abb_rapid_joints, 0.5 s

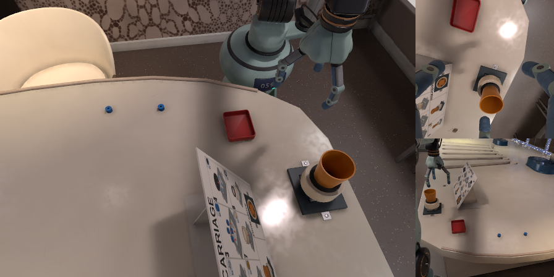R joints 20 10 81 2 84 -91, 441 -155 297, 0 0 -100, 34 94 0, 114, tips 0 -67 147, 55 32 147, -55 32 147. Torso joints 302. Base. Camera 778 -492 723, -51 16 -84, 29 96 1
MoveAbsJ [20.3,9.9,81.2,2.1,83.7,-90.5], vmax, fine, tool0;
g_MoveTo 113.7;
Set_thumb [0.0,-67.2,147.2];
Set_index [55.1,31.8,147.4];
Set_middle [-55.1,31.8,147.4];
Set_torso [302.0];
Set_base [0.0,0.0,0.0];

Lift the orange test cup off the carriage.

MoveAbsJ [12.8,26.3,61.7,1.7,85.9,-69.8], vmax, fine, tool0;
g_MoveTo 119.8;
Set_thumb [0.0,-67.2,147.0];
Set_index [58.9,33.7,146.7];
Set_middle [-58.9,33.7,146.7];
Set_base [0.1,0.0,0.0];
